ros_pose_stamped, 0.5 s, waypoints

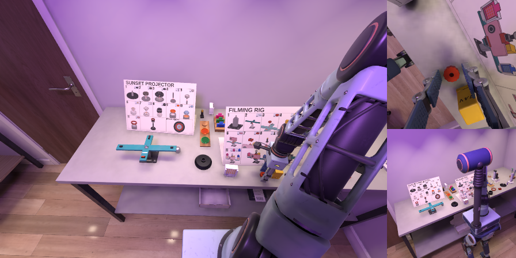R 357 -201 24, 1 0 -100, 96 -28 1, 43. Base. Head 0 46. Camera 1 135 695, 70 0 -72, 0 -100 0
pose: {position: {x: 0.3569, y: -0.2009, z: 0.0240}, orientation: {x: 0.800, y: 0.600, z: 0.003, w: 0.004}}
gripper: {position: 0.0435}
base: {forward: 0.0000, left: 0.0000, turn_left: 0.000}
head: {pan: 0.000, tilt: 0.799}

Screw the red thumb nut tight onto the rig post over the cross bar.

pose: {position: {x: 0.3568, y: -0.2008, z: 0.0242}, orientation: {x: 0.800, y: 0.600, z: 0.001, w: 0.003}}
gripper: {position: 0.0000}
base: {forward: -0.0001, left: 0.0001, turn_left: 0.000}
